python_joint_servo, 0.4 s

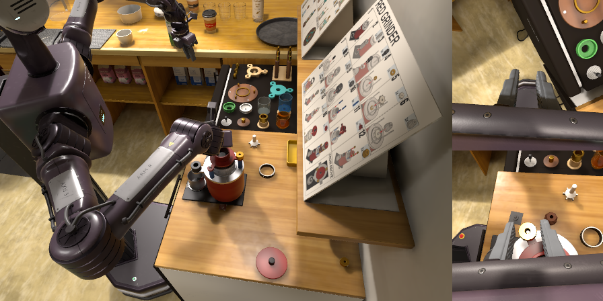R joints 116 76 -112 122 -50 25 -108, 455 -166 206, 19 65 -74, 96 -29 0, 34. L joints 143 58 -141 105 -76 14 -22, 488 370 197, 15 8 -99, 50 -87 1, 23. Torso joints 772. Base. Camera 356 -767 856, 14 64 -76, 95 -29 -7
right.servo_j([2.026, 1.334, -1.948, 2.123, -0.869, 0.429, -1.879])
right.gripper.move(0.034)
left.servo_j([2.493, 1.020, -2.459, 1.839, -1.330, 0.244, -0.379])
left.gripper.move(0.023)
torso.move(0.772)
base.move(0.000, 0.000, 0.000)

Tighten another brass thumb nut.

right.servo_j([2.137, 1.105, -1.964, 2.078, -1.094, 0.396, -1.772])
left.servo_j([2.492, 1.020, -2.459, 1.839, -1.329, 0.243, -0.379])
